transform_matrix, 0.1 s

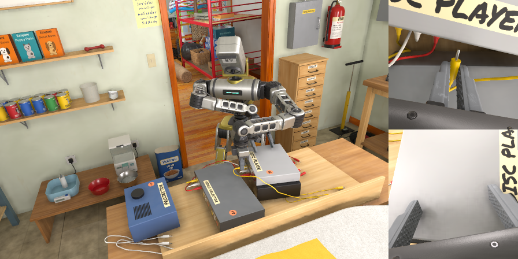R 353 228 153, 51 44 -74, 66 -75 0, 88. L 507 148 129, 0 0 -100, 89 45 0, 11. Base. Camera 1519 409 897, -80 -39 -47, -39 92 -10
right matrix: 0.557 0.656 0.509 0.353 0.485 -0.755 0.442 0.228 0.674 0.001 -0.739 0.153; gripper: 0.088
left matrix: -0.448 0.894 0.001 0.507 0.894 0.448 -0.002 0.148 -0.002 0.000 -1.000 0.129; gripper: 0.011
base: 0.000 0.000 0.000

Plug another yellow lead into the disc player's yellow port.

right matrix: 0.572 0.656 0.492 0.354 0.495 -0.754 0.431 0.229 0.654 -0.002 -0.756 0.140
left matrix: -0.444 0.896 0.000 0.504 0.896 0.444 -0.004 0.158 -0.003 -0.002 -1.000 0.119; gripper: 0.000
